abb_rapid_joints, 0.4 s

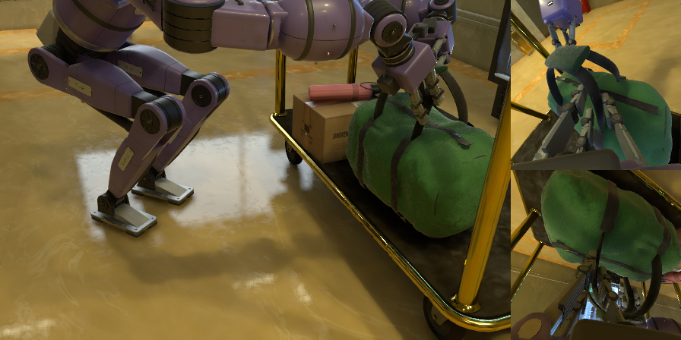R joints 113 58 -65 80 -88 48 -20, 843 4 507, 30 57 -76, -88 47 0, 11. L joints 86 54 -11 57 107 -90 -94, 791 189 507, 2 -87 -50, -98 8 -17, 23. Torso joints 5. Camera 1001 -1029 878, -43 77 -47, 88 48 -1
T_ROB_R: MoveAbsJ [112.7,58.1,-65.0,79.9,-88.0,48.3,-20.1], vmax, fine, tool0;
T_ROB_R: g_MoveTo 11.3;
T_ROB_L: MoveAbsJ [85.9,54.0,-10.9,57.0,106.9,-90.0,-94.2], vmax, fine, tool0;
T_ROB_L: g_MoveTo 23.1;
Set_torso [4.5];

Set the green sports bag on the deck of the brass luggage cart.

T_ROB_R: MoveAbsJ [111.9,57.0,-65.0,77.4,-86.1,47.8,-20.6], vmax, fine, tool0;
T_ROB_R: g_MoveTo 51.4;
T_ROB_L: MoveAbsJ [85.3,53.5,-10.6,55.7,106.4,-89.5,-98.5], vmax, fine, tool0;
T_ROB_L: g_MoveTo 62.3;
